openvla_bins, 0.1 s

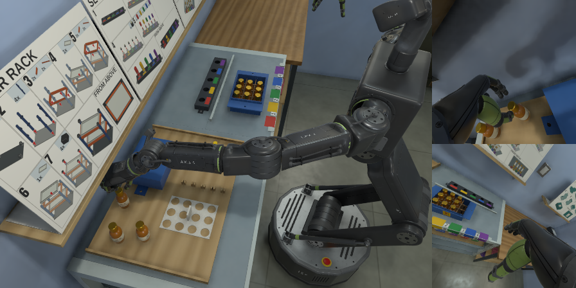R 460 -543 1292, 0 66 75, -88 -36 32, 96, tips 15 -12 123, 21 106 124, 4 106 125, -13 107 122, -28 104 102. L -309 131 995, -18 64 74, 98 11 15, 37, tips 15 -20 125, 24 -73 125, 7 -73 125, -10 -41 66, -21 -39 59. Base. Camera 1778, 0 -66 -75

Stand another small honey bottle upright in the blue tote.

128 128 128 128 128 128 255 128 128 128 128 128 128 128 128 128 128 128 128 128 128 128 128 128 128 128 128 128 100 128 128 128 128 128 128 128 128 128 128 128 128 128 128 128 128 128 128
